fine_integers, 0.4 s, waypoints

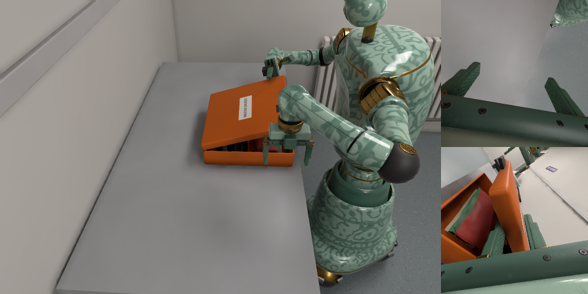R 420 -155 164, 14 99 -5, 31 0 95, 33. L 390 376 181, 0 0 -100, -100 -2 0, 109. Base. Camera 501 1170 861, 8 -78 -62, -100 -8 -2
41995,-15458,16352,-4837,-21390,-20807,3264,38966,37640,18125,22395,-22020,-43,10908,0,0,0

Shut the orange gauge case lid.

41796,-15475,16152,-4849,-21378,-20824,3215,39004,37572,18061,22316,-22153,-37,10908,-9,53,-1
